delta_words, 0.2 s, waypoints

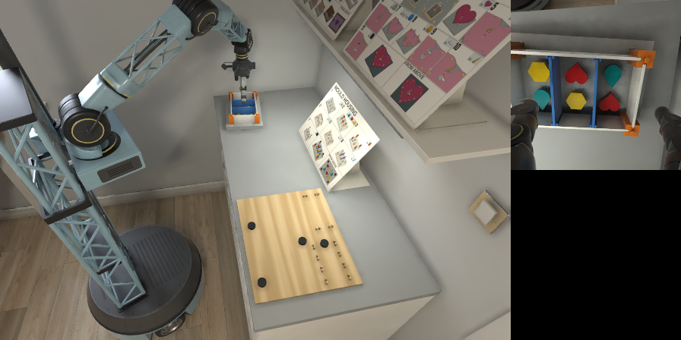R -57 840 1417, 1 100 0, -7 0 100, 152, tips 0 -88 178, 30 114 165, 0 89 179, -30 123 158. Camera 966, 1 71 70, 100 -1 0

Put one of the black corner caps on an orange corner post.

R right 0t500495498i500510492m500502500r500501499
